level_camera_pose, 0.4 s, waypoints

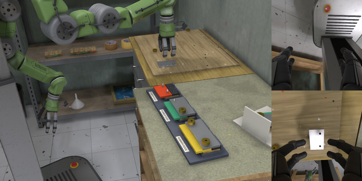R 116 532 1237, 0 100 0, 12 0 -99, 54, tips 19 -35 135, 18 35 134, -18 35 134, -18 -35 134. L -525 913 1256, -36 91 -22, 53 0 -85, 126, tips 18 74 147, 18 -74 147, -18 -74 147, -18 74 147. Base. Camera 1465, -3 50 86, 100 5 0
R529633559500600500512500401054t500500500i500500500m500500500r500500500 L369728564464591478553500415126t500500500i500500500m500500500r500500500 B500500500

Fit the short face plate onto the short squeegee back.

R529646559501600500512500401054
